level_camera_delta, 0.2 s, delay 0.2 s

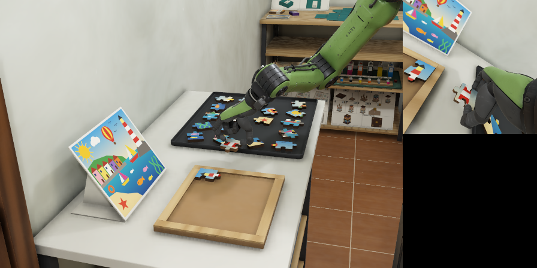R 72 572 1223, 0 100 1, -88 -1 47, 28, tips 16 18 107, 16 76 108, 6 45 63, -10 43 56. Base. Camera 623, -1 40 91, 100 3 0

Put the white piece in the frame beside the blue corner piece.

R500500500500500500485t500508498i501492497m500499501r500500500 B500500593
